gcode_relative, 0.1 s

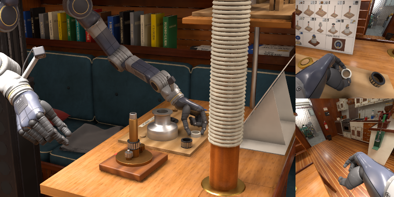R 519 -468 1084, 61 36 -71, 50 -87 -1, 20, tips 15 23 124, 15 71 125, 6 43 74, -10 41 66, -21 39 59. L 614 153 888, 30 -52 -80, -87 -49 0, 18, tips 15 -23 124, 15 -69 125, 7 -44 70, -10 -40 62, -21 -39 56. Base. Camera 1083 -1165 1440, -43 85 -29, 89 45 -1

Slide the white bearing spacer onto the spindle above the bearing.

T1 G91 G1 X0.0 Y0.0 Z0.0 A0.0 B0.0 C0.0 S19.4
T2 G91 G1 X0.0 Y0.0 Z0.0 A0.0 B0.0 C0.0 S3.3
T2 M100 (middle) 0.0 0.0 -1.6
T2 M100 (ring) 0.1 0.0 -1.7
T2 M100 (little) -0.3 -0.2 -1.2
